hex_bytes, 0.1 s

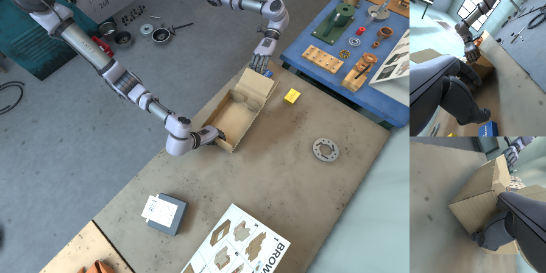R 9 783 269, 45 87 -18, 55 -12 83, 3, tips 13 41 123, 21 59 124, 5 60 125, -12 61 122, -31 63 109. L 212 737 616, -6 89 -45, 59 40 70, 48, tips 15 -15 124, 23 -78 125, 5 -78 125, -14 -79 122, -35 -79 109. Base. Camera 802, -5 93 35, 100 5 0

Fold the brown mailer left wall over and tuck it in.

800800800800800800FFF8008008008008008008008008008008008008008008007C47627DB8387FB8007F0800800800800800800800800800800800800800800800800800800
